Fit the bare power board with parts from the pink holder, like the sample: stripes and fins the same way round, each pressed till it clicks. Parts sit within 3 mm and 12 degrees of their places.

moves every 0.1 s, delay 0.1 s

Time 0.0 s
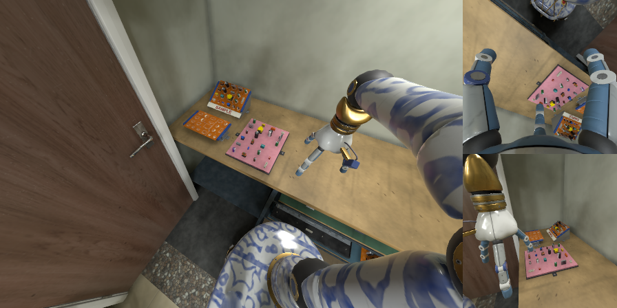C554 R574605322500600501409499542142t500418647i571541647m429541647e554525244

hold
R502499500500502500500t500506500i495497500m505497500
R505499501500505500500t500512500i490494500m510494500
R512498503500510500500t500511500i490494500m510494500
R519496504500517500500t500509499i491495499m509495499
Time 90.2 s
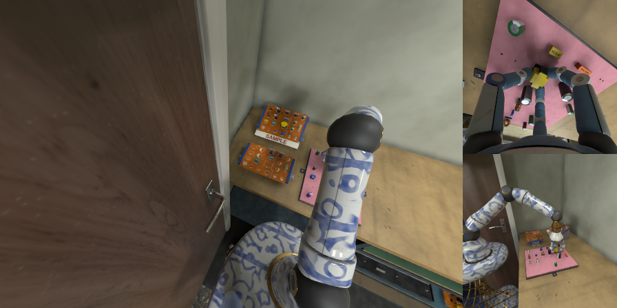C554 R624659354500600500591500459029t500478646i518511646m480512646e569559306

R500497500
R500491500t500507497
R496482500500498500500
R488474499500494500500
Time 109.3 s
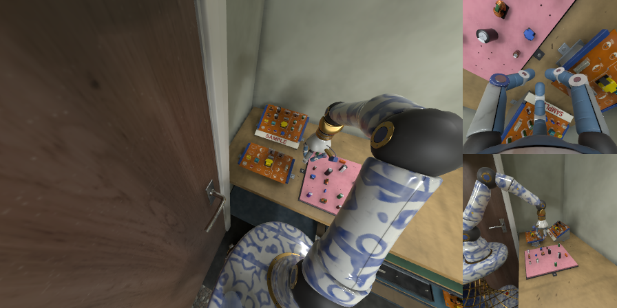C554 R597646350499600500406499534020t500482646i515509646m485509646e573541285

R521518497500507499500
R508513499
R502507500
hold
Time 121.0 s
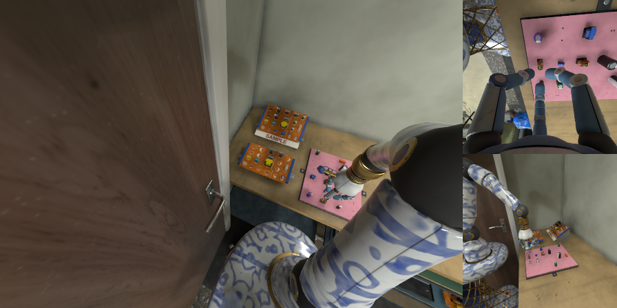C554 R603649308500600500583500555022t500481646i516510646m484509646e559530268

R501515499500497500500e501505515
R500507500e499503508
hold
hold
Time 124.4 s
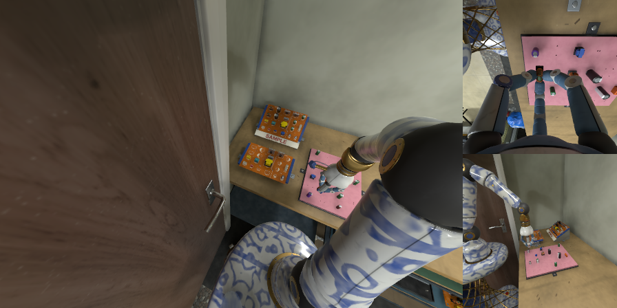C554 R594643317500600501582500557009t500486646i510507646m490506646e555529265

R451496540
R451499540
R451500540
R451500540501501501500e478510521
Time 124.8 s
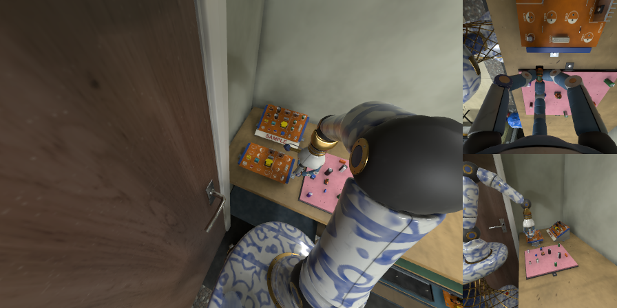C554 R573640333500600500582500558009t500486646i510506646m490506646e549531270

R451500540
R451501541502500500500
R451502541
R452504540
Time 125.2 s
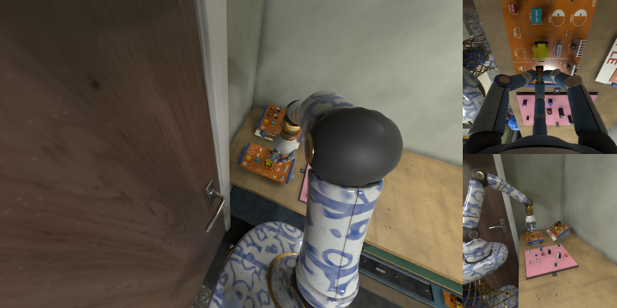C554 R550640352500600501582499557009t500486646i510506646m490506646e537538282

R454508539501500501500
R461513534
R472518524
R485518514
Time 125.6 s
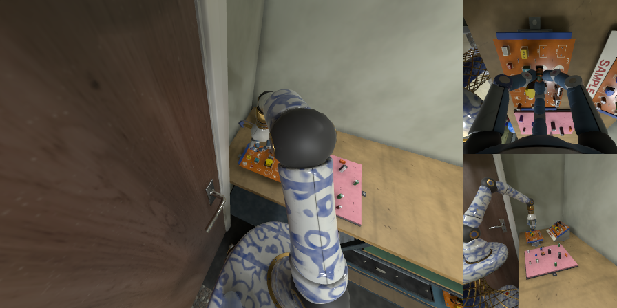C554 R533644365500600501582499557009t500486646i510506646m490506646e531545290

R496514505
R502509500
R503505499
hold
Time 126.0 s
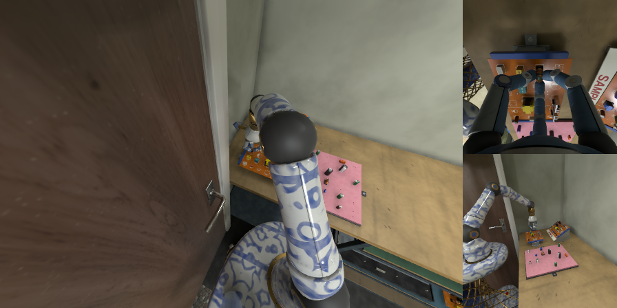C554 R529650369500600502582499557009t500486646i510506646m490506646e529549294

Ri494492495m506496497
hold
hold
R501500500
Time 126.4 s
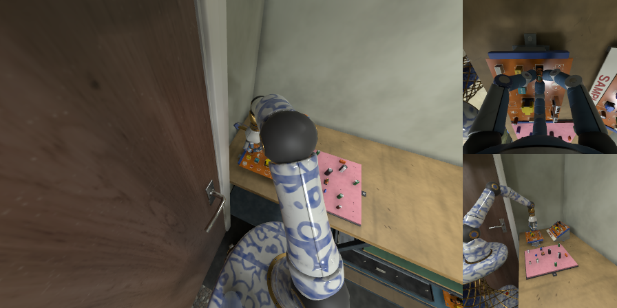C554 R529650369499600502582499557009t500486646i511506646m490506646e529549295

hold
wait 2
R501501499500501500500
R501502498500502500500
R501503499
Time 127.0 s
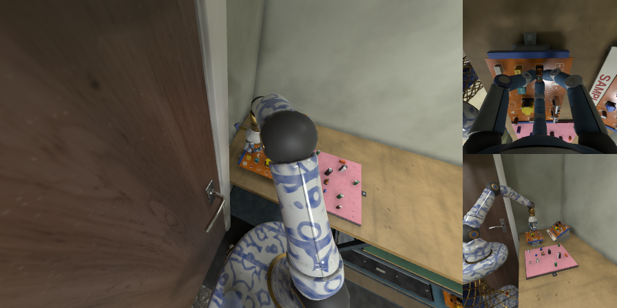C554 R530651368500600502583499556009t500486646i511506646m490505646e529549295

R502503499t500508496i493493496m505496497
R501503500
R500502500
R500501500
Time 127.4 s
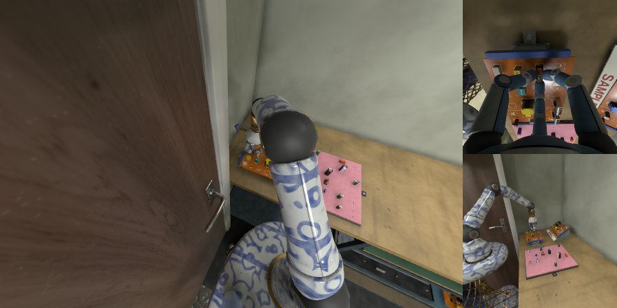C554 R530652368499600502583499556009t500486646i511506646m490505646e529550295

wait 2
R500501500t500515492i485488490m513491492
R500502500t500524485i474483479m524485482
R500504500t500528481i469480472m529482475
R500506500
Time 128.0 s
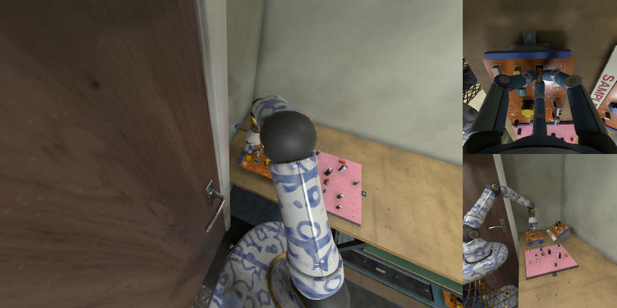C554 R530652368500600502583499556007t500487646i510505646m491505645e529550295

R500507500m527483476
R500508500
hold
Rt500525484i469482473m529483474
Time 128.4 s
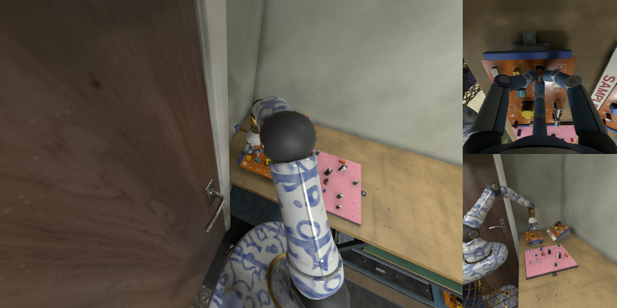C554 R530653368499600503583499556006t500488645i509506645m492505644e529550296

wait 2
R500504500t500513493i482490489m516491489
R500501500t500499500i500499500m500499500
R500501500i501500500m499500500
R500501500t500499500i501500500m499500500
Rt500499499i501500499m499501499
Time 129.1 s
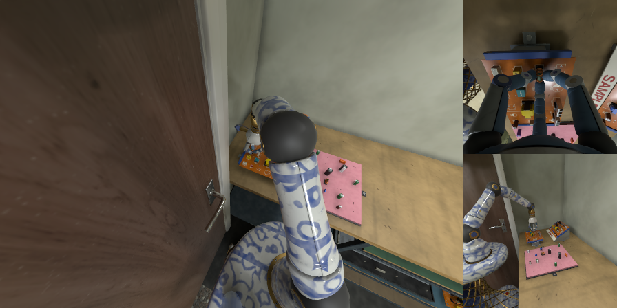C554 R530653368499600502583499556010t500486645i511507646m490505645e529550295

hold
R500500500
R500495500
R500487500
R502476498
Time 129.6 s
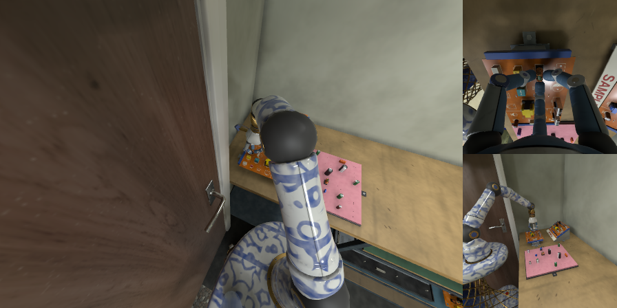C554 R530652368500600502583499556012t500485645i512507645m489506644e529550295

R507468495500499500500
R519470485500497500500t500500501i502501501m498501501
R532477474500495500500t500499502m496502502
R543487466499493500500t500498502i503502501e519478474
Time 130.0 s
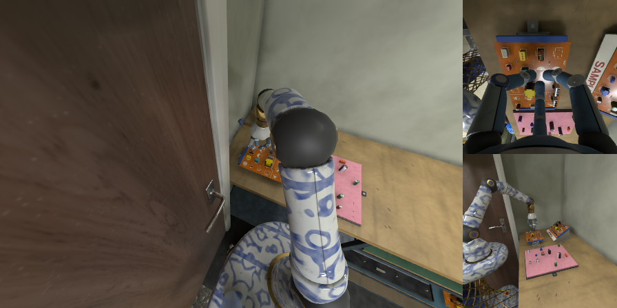C554 R536640364499600503581499558013t500485645i513508645m489507644e532544289

R549496461499492500500i502501501e520481475
R552500460499491500500m498501501
R553500459499491499500t500499500
R552500459499490499500
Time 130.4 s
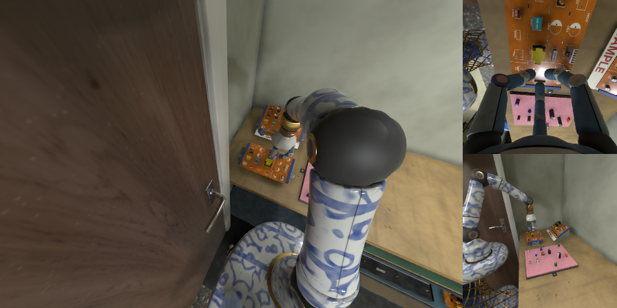C554 R556638348499600503574499567018t500483647i515509646m485508646e541535278

R552500459499490499500
R552500459499489500500
R552500460499490500500
R552501460499490499500
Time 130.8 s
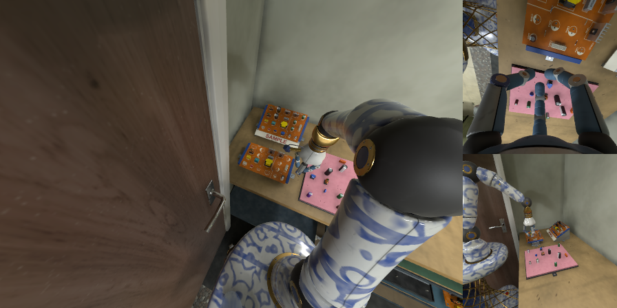C554 R581638329499600502562499578019t500482646i515509647m485509646e552529266

R552501460498490499500
R552500459498490500500
R551501461499491500500
R547509464500492499500
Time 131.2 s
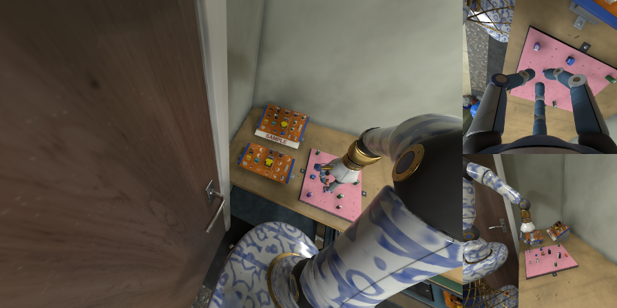C554 R600638314499600501552500586019t500482646i515509647m485509646e557528263

R541519469499493499500
R528528479499495499500
R516532489499496499500
R507527495
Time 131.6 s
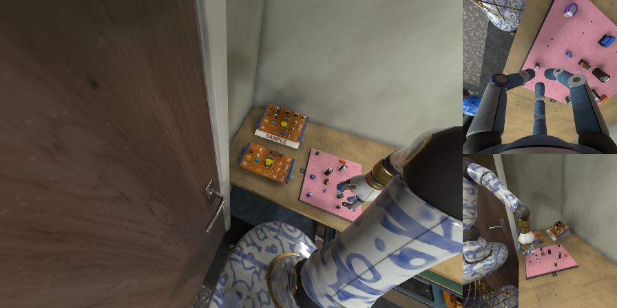C554 R616648303500600500543500590019t500482646i515509647m485509646e565531269

R502518498
R500508499
R500502500501500500500
hold
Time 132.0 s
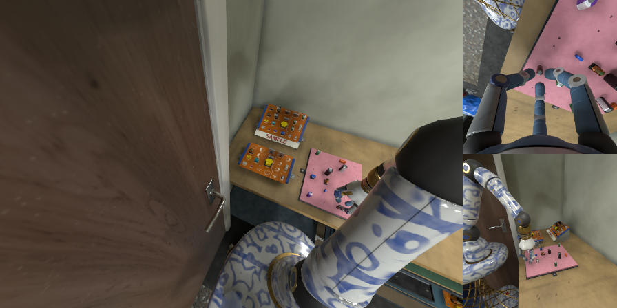C554 R616653302500600500542500591019t500482646i515509647m485509646e567533272

hold
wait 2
R500505500
R500510500
R500513500e503506512
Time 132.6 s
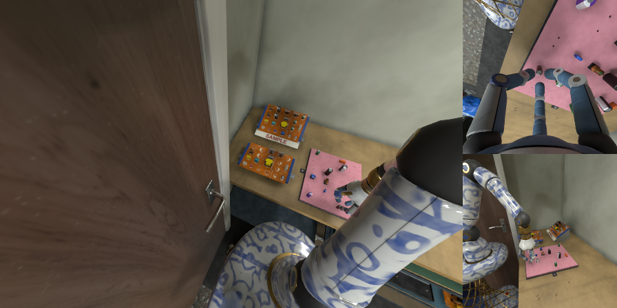C554 R616654302500600500542500591019t500482646i515509647m485509646e567533272

R500513499
R500510500
R500505500
hold
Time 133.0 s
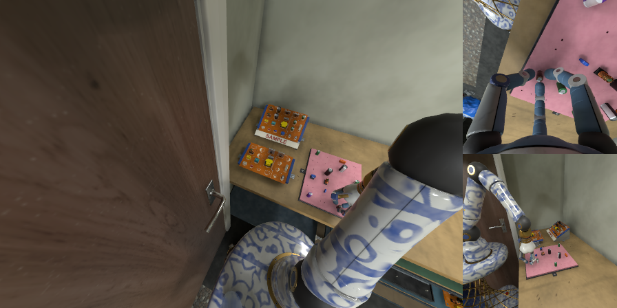C554 R617659302500600500542500591019t500482646i515509647m485509646e569535276

R500500500
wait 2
Rt500503500i498499500m502499500
Rt500505500i496497500m504498500
hold
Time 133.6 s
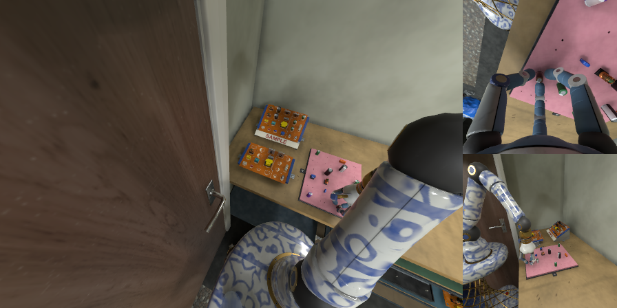C554 R617660302500600500542500591019t500483646i515509647m485509647e569535276

Rt500505500i496497500m504498500
Rt500505500i495498500m504497500
Rt500501499i498499499m502499499
Rt500503497i494497496m506496496
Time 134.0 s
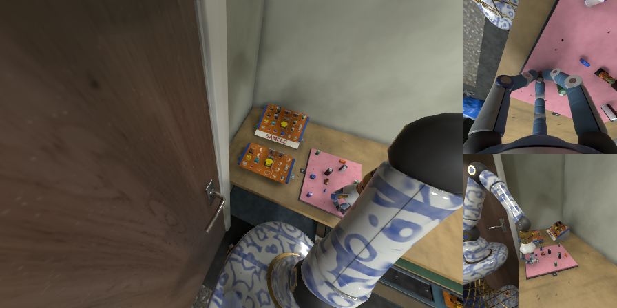C554 R617660302500600500542500591010t500488647i511506647m488507647e569535276

Rt500507496i490494494m510494494
R500499500
R500494500t500507497i491495495
R499488500500501500500
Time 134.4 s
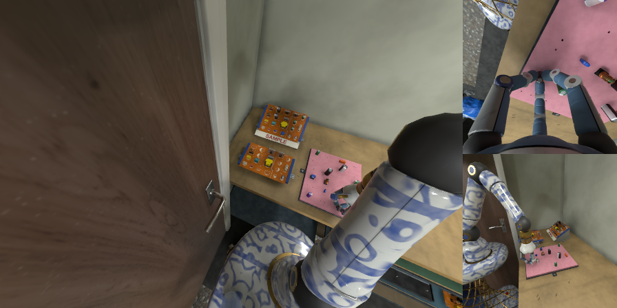C554 R617659302500600500542500591008t500488646i510506646m489506646e569535276

R496477502500504500500
R490468506499510500500
R475467514499519500500
R461471522499529500500
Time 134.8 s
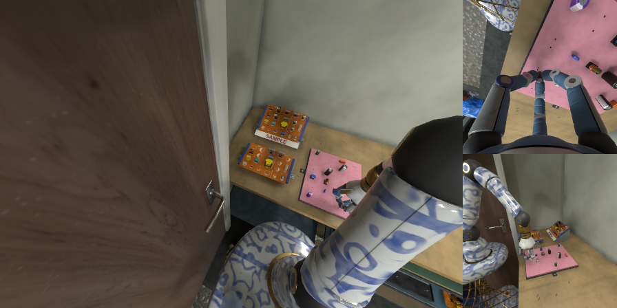C554 R615651304500600500548500588008t500488646i510506646m489506646e564532271

R451480528499536500500
R447488531499541500500
R446494532500543500500
R447498531500544500500
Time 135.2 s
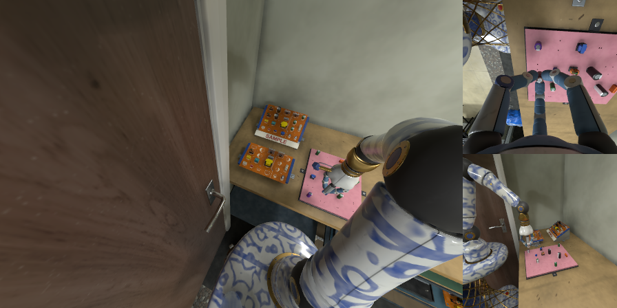C554 R595641314500600500583500555008t500488646i510506646m489506646e555528264

R446501531500544500500
R445503532500543500500e473506515
R445506532500540500500
R449510530501535500500
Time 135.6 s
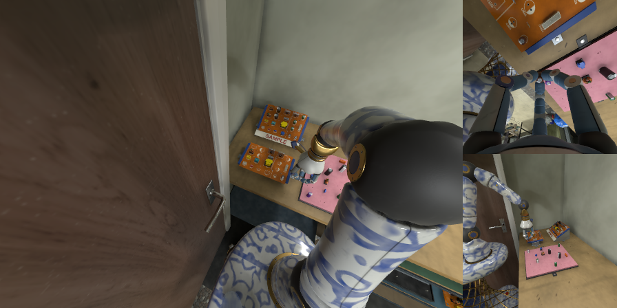C554 R569642329501600500599499489008t500488646i510506646m489506646e542531270

R461516524501525500500
R474520515501515501500
R487517506500507501500
R496511499
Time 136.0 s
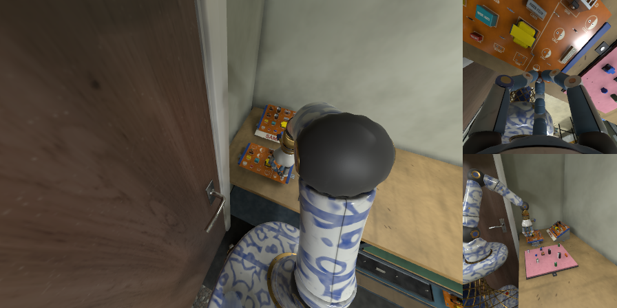C554 R555648337501600500591499460008t500488646i510506646m489506646e535535276

R500506497
R501503498
R501501499
hold
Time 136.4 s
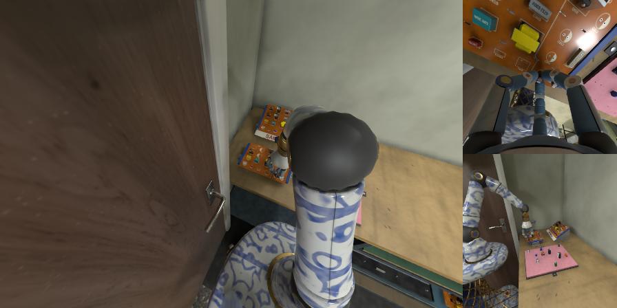C554 R554651337500600500591500458008t500488646i510506646m489506646e534536277

hold
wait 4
R501500500
R501501499
R501503498
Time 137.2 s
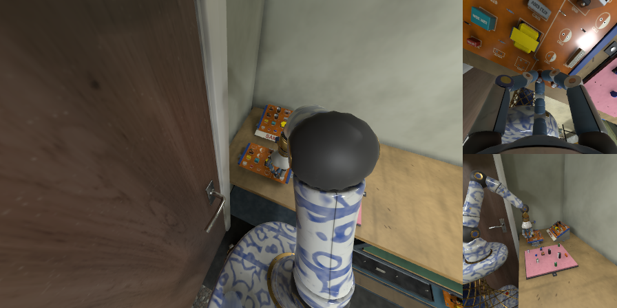C554 R554651337500600500591500458008t500488646i510506646m489506646e534536277

R500504498
R500503499
R500502500
hold
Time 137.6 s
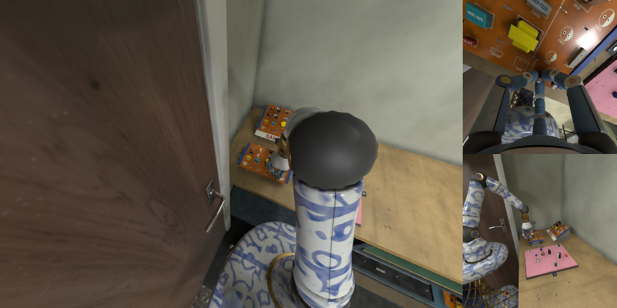C554 R554652336500600500591500458008t500488646i510506646m489506646e534536278

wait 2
R500501500t500514492i483489488m518490488
R500503500t500524484i472483476m529483475
R500505500t500529479i466480468m535480467
R500506500
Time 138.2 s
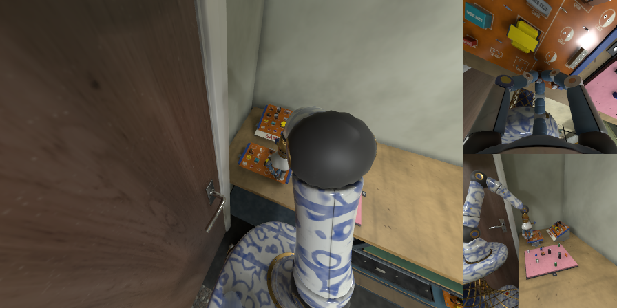C554 R554653336500600500591500458007t500489645i510505645m490506646e534536278

R500508500
R500508500
R501508499i466481468
hold
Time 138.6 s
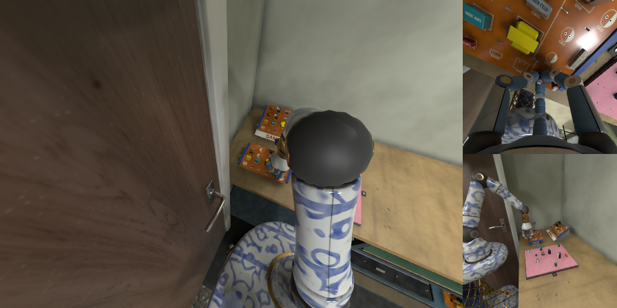C554 R554654337500600500591500458006t500490645i509505645m491506645e534537279

hold
R501503499t500515492i480489487m519488487
R501499499t500501500i499500500m501500500
Rt500499500i501500500m500501500
R500500500i501501500m499501500
